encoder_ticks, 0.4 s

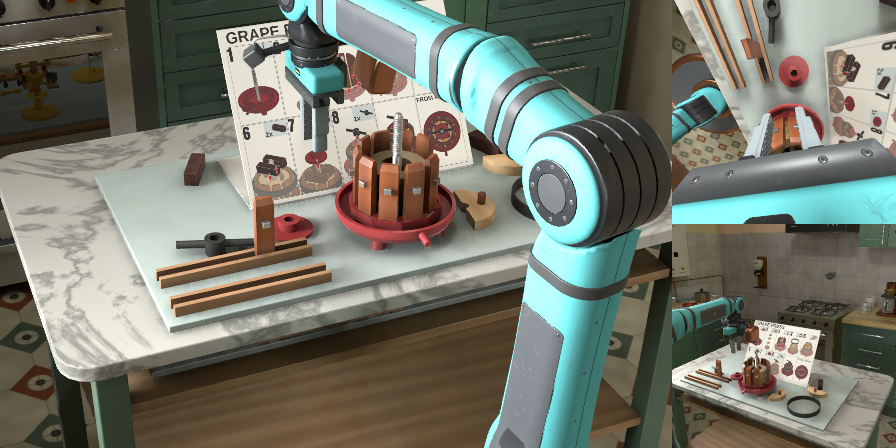R joints 3 -11 102 0 89 100, 546 -30 182, 0 -1 -100, 97 -23 0, 32. Camera -651 797 914, 69 -50 -52, -58 -81 1
2085,1927,3206,2043,3056,3184,32

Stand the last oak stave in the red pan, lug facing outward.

1968,1916,3237,2050,3035,3305,32
